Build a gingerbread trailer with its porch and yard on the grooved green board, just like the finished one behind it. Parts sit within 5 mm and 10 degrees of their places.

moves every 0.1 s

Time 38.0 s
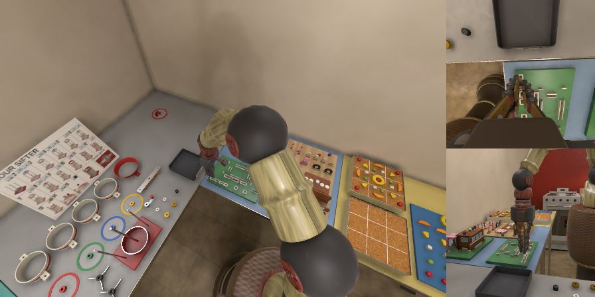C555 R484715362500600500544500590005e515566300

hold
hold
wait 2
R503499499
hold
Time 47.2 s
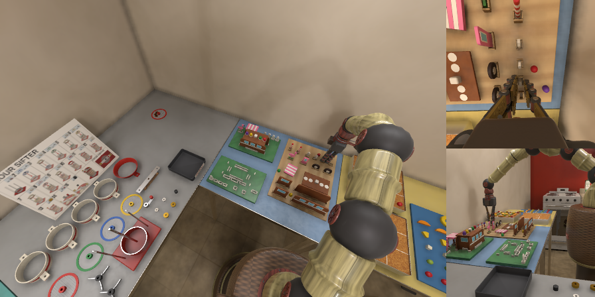C555 R645724390499600499544501590012e600595316

hold
hold
hold
hold
R499490499
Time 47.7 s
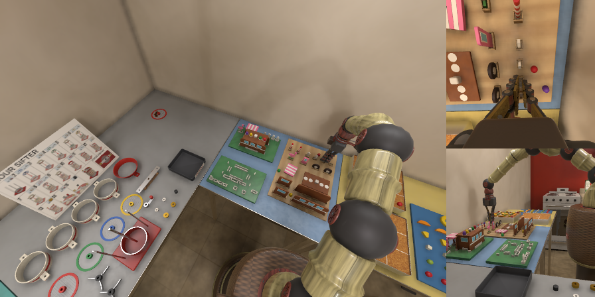C555 R645724390499600499544502590006e599595316

R497480499
R490467497
R479461495
R465462492
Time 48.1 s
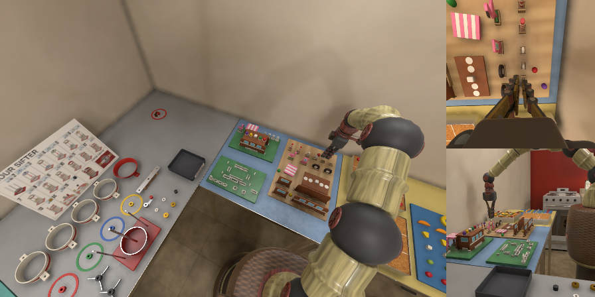C555 R641713389499600499544501590006e595586313

R453470490
R446479489
R444483489
R443487488
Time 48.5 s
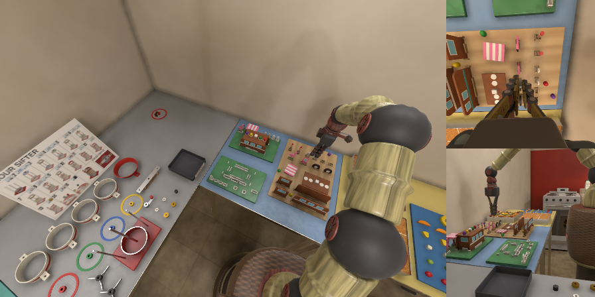C555 R618703385500600499544501590006e584572308

R443489488
R443491488500499500500
R443493488
R443495488
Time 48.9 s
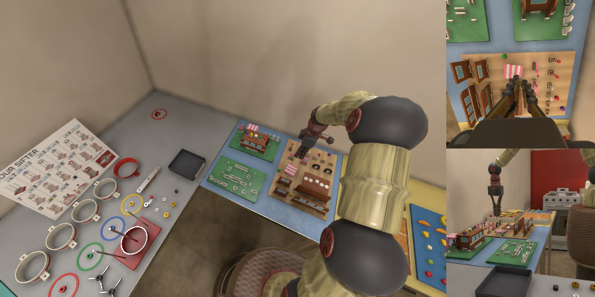C555 R598700381501600500543500590006e572564303

R443496487
R443497488
R443498488
R443499487
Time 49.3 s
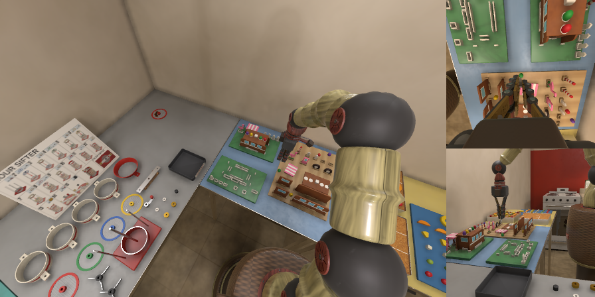C555 R572699376501600499543500590006e561559300

R444499487
R444500488
R444501488
R444502488499499501500
